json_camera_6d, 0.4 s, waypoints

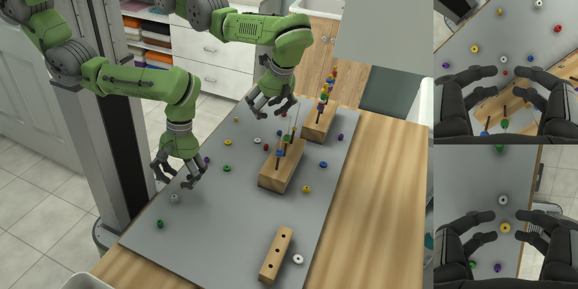R -97 96 822, -7 86 50, -93 -23 27, 27, tips 18 -22 130, 18 22 131, -18 22 130, -18 -21 130. L 141 -91 905, -10 59 80, 92 -25 30, 22, tips 18 19 130, 18 -19 130, -18 -19 130, -18 19 131. Base. Camera 649, 0 -77 -64
{"right": {"position": [-0.097, 0.096, 0.822], "rotation": [-0.353, 0.445, -0.823, -0.933, -0.232, 0.275], "gripper": 0.027, "thumb": [0.018, -0.022, 0.130], "index": [0.018, 0.022, 0.131], "middle": [-0.018, 0.022, 0.130], "ring": [-0.018, -0.021, 0.130]}, "left": {"position": [0.141, -0.091, 0.905], "rotation": [-0.374, -0.767, 0.521, 0.922, -0.246, 0.300], "gripper": 0.022, "thumb": [0.018, 0.019, 0.130], "index": [0.018, -0.019, 0.130], "middle": [-0.018, -0.019, 0.130], "ring": [-0.018, 0.019, 0.131]}, "base": [0.000, 0.000, 0.000]}

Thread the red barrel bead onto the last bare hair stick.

{"right": {"position": [-0.097, 0.096, 0.821], "rotation": [-0.353, 0.444, -0.823, -0.933, -0.232, 0.275], "gripper": 0.028, "thumb": [0.018, -0.022, 0.131], "index": [0.018, 0.022, 0.131], "middle": [-0.018, 0.022, 0.130], "ring": [-0.018, -0.021, 0.130]}, "left": {"position": [0.132, -0.010, 0.967], "rotation": [-0.722, -0.596, 0.353, 0.670, -0.474, 0.571], "gripper": 0.022, "thumb": [0.018, 0.019, 0.130], "index": [0.018, -0.019, 0.130], "middle": [-0.018, -0.020, 0.130], "ring": [-0.018, 0.019, 0.131]}, "base": [0.000, 0.000, 0.000]}
